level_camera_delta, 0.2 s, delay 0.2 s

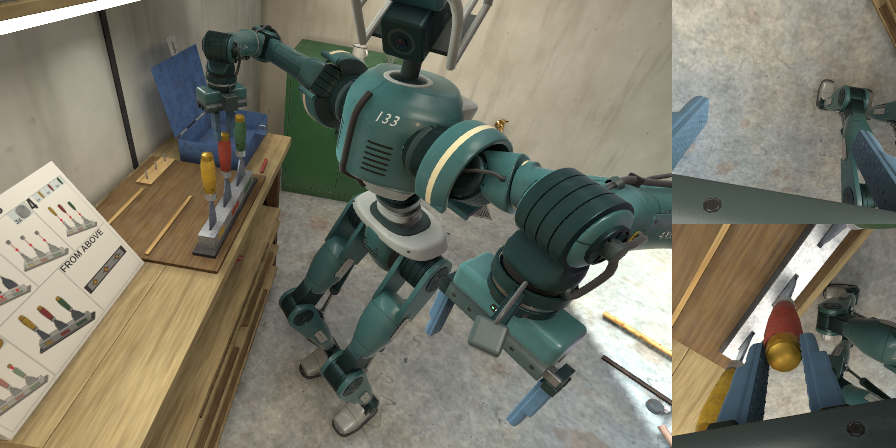R -230 447 900, -1 100 1, 72 0 69, 26. L 204 358 232, 0 100 0, -55 0 83, 110. Base. Camera 1481, 8 61 79, 99 -13 0

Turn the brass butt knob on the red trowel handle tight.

R500500500500501500512 B500500500
